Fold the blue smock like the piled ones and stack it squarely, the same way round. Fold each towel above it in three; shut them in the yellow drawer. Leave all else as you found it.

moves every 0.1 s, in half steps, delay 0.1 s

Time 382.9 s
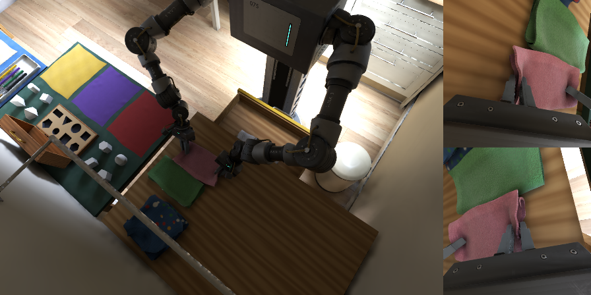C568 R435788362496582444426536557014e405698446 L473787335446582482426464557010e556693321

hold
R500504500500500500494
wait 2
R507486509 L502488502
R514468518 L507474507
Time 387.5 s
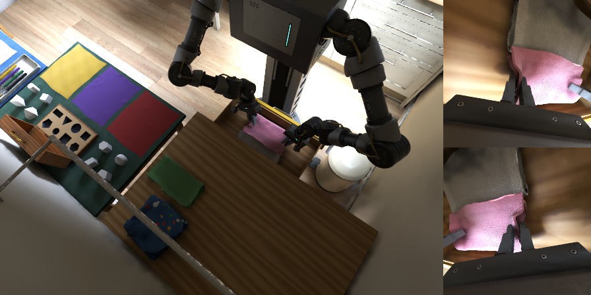C568 R517810408516591462426536556013e439728430 L554810380459591505426464557010e621715332

hold
R500500502
hold
hold
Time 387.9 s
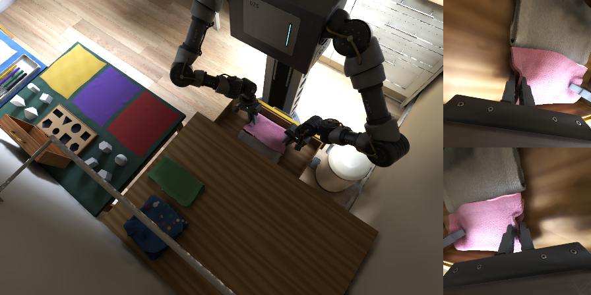C568 R518812410516591462426536556013e440728430 L555812381459591505426464557010e622717333

hold
R493498507503500506540 L509498495497500496540
R484496514507500511540 L516496488493500491540e493492491
R479494520509500511540 L522494483490500487540
R476492517509500511535 L520490482491500489533
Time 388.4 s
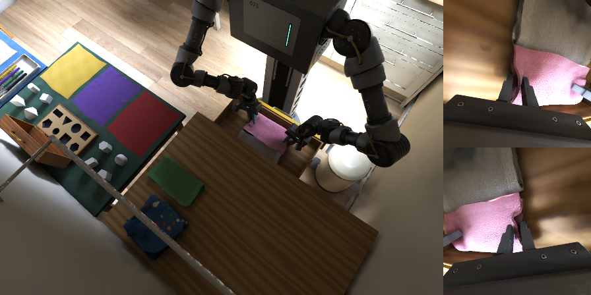C568 R516811411513592464425532557023e441730432 L557811380462592503425467557025e622716333

R471488519507500509500 L525486481493500491500e520484499
R468480516505500507500 L525480475497500494500e536476502
R463458503502500502500 L516458466e535458492
R463436489498500498500 L499436462502500502500e523442479
